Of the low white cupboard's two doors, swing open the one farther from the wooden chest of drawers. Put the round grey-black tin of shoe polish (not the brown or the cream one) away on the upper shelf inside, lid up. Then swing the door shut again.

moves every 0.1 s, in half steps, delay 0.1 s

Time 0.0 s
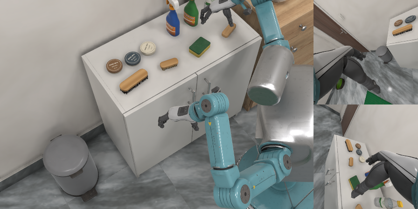C559 R551789522500600500402500520096t515488623i521606624m504606625e601790564 L510790404500600500598500480096t515512623i521394624m504394625e549784341

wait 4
R484508496497504500500 L493520513504498499500t500497501i500503501m500503500
R466516492496508501500 L487540527510496499500t500492501i500508501m500509500
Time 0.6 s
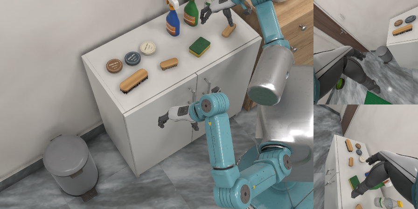C559 R551789522500600500402500520096t515488623i521606624m504606625e601790564 L510790404500600500598500480096t515512623i521394624m504394625e549784341

R445524487493512501500 L480560540517494497500t500488501i500511501m500512500
R436528484492514503500 L477572548520492497500t500488500i500512500m500512500
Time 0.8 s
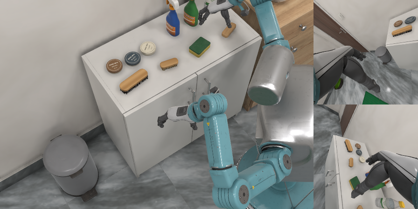C559 R548791521500600498403500523096t515488623i521606624m504606625e600791563 L509794406501600503598500482096t515509624i521398625m504397625e547785340

R429532483492516503500 L477580554521492496500t500489500i500511500m500512500
R425534484492518503500 L477586557523492497500t500488500i500511500m500512500e479534499
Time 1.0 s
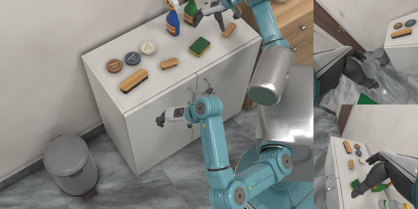C559 R541794520499600495404500527096t515488623i521606624m504606625e596791563 L506801412502599510599500484079t515500624i521406626m504406625e545789340

R425534484490518504500 L477588557524490499500t500486500i500512500m500512500e479534501
R426534486489518506500 L480586557525490497500t500488500i500511500m500512500e476538504
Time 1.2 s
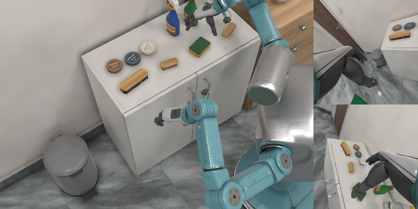C559 R533797518498600492406501534096t515488623i521606624m504606625e592792561 L504810418502598518599500487066t515494624i521413626m504413625e542792340

R425536487489518506500 L484586558525492497500t500489500i500511500m500511500e476540504
R424536489492520506500 L486588559527490499500t500497500i500503500m500502500e475540508
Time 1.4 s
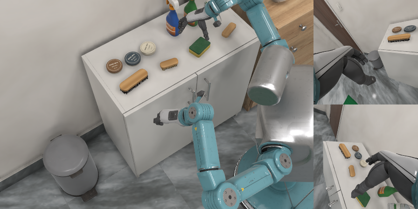C559 R526801516496599489408501540096t515488623i521606624m504606625e589793560 L502819424502596527600500491050t515485624i521421626m504420625e540796341

R425536490492520506500e479506490 L489590559525490500500t501482497i500512498m500506499e475542511
R425536493490520507500e466510483 L493590558525490500500t500499500i500502500m500502500
